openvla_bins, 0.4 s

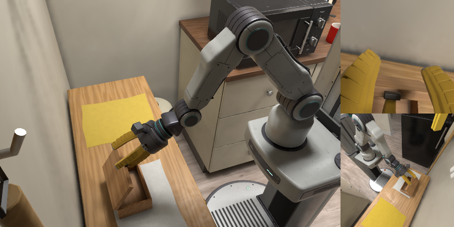R -148 135 841, -80 56 22, -50 -82 27, 62. Camera 858, 2 -73 -68

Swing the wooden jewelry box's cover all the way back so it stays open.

91 127 108 126 125 129 153
